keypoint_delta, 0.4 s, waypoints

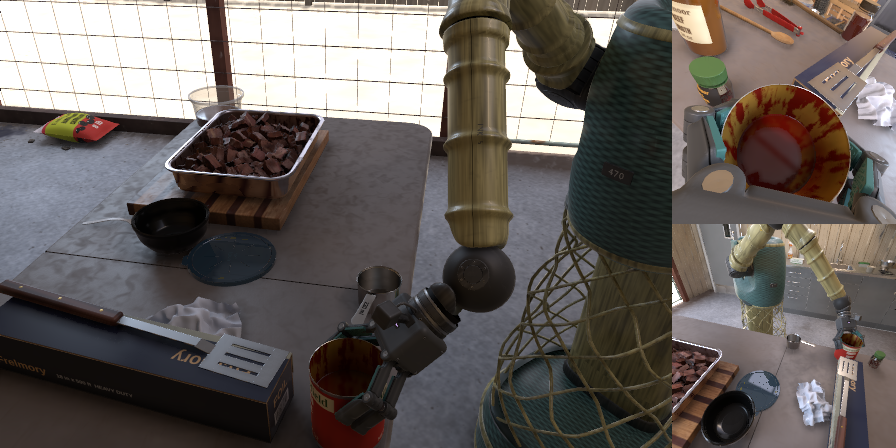R 3 566 506, -74 65 -18, -23 0 97, 100. Camera 1507, 0 53 85, 100 1 0

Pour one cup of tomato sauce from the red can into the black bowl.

R500491500496500515503501485
